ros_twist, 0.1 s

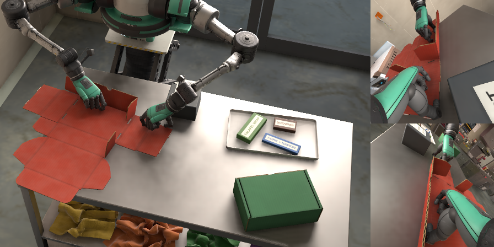R 465 -36 2, 2 1 -100, 40 91 2, 35, tips 13 13 109, 15 81 110, 6 44 75, -10 40 66, -21 39 59. L 500 228 4, 1 0 -100, -27 96 0, 35, tips 17 -13 111, 15 -81 112, 6 -44 74, -10 -40 66, -22 -39 59. Base. Camera 1796 602 1474, -67 -14 -73, -25 97 5

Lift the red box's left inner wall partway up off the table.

right_twist: {linear: {x: 0.000, y: 0.000, z: 0.000}, angular: {x: 0.00, y: 0.00, z: 0.00}}
right_gripper: {position: 0.037}
right_thumb: {thumb_x: 0.000, thumb_y: 0.000, thumb_z: 0.000}
right_index: {index_x: 0.000, index_y: 0.000, index_z: 0.000}
right_middle: {middle_x: 0.000, middle_y: 0.000, middle_z: 0.000}
right_ring: {ring_x: 0.000, ring_y: 0.000, ring_z: 0.000}
right_little: {little_x: 0.000, little_y: 0.000, little_z: 0.000}
left_twist: {linear: {x: 0.072, y: 0.046, z: 0.035}, angular: {x: -0.22, y: 0.01, z: -0.44}}
left_gripper: {position: 0.035}
left_thumb: {thumb_x: -0.014, thumb_y: -0.004, thumb_z: -0.006}
left_index: {index_x: 0.000, index_y: 0.000, index_z: 0.000}
left_middle: {middle_x: 0.000, middle_y: 0.000, middle_z: 0.000}
left_ring: {ring_x: 0.000, ring_y: 0.000, ring_z: 0.000}
left_little: {little_x: 0.000, little_y: 0.000, little_z: 0.000}
cmd_vel: {linear: {x: 0.000, y: 0.000}, angular: {z: 0.00}}
